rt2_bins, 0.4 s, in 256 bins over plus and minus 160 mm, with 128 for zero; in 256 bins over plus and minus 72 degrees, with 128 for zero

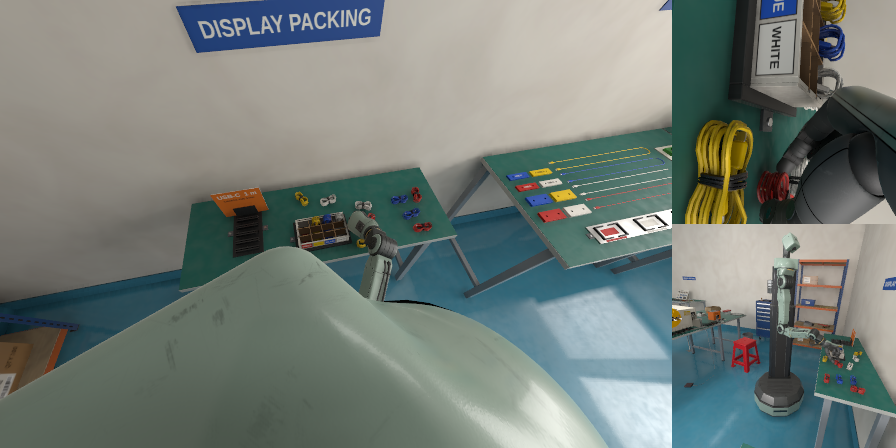R 441 385 806, 65 25 -72, -36 93 0, 16, tips 19 31 149, 20 80 151, 8 54 75, -14 52 68. Base. Head 56 59. Camera 68 56 1597, 29 43 -85, 83 -56 0

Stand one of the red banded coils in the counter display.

0 128 128 128 128 128 128 197 128 122 128 127 134 127 128 127 133 128 126 132 128 128 128 128 128
